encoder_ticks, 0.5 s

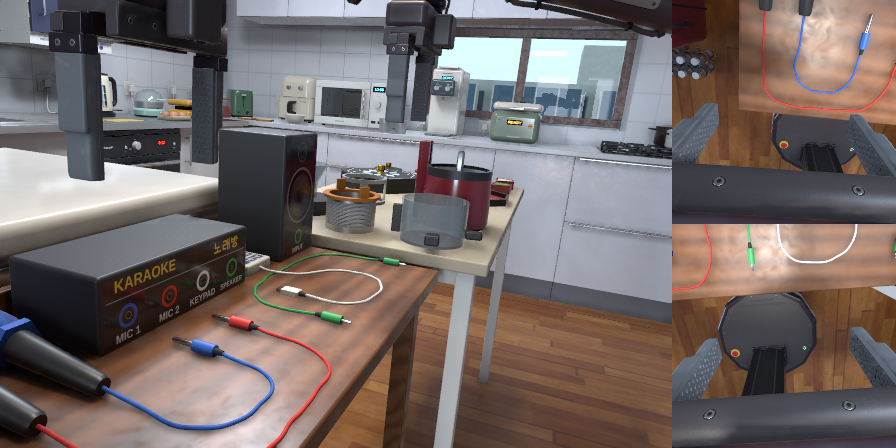R joints -14 0 -15 118 -14 -105 28, 357 -115 273, 0 0 -100, 0 -100 0, 110. L joints 8 -10 21 93 -62 -104 41, 452 232 236, 0 0 -100, 0 -100 0, 110. Torso joints 945. Base. Camera 196 529 283, 35 -91 -23, -93 -37 7
1894,2048,1872,3390,1890,850,2372,110,2135,1929,2291,3111,1338,865,2518,110,945,0,0,2048

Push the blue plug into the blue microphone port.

1895,2045,1874,3392,1887,846,2372,110,2137,1924,2296,3115,1338,858,2514,110,915,0,0,2048
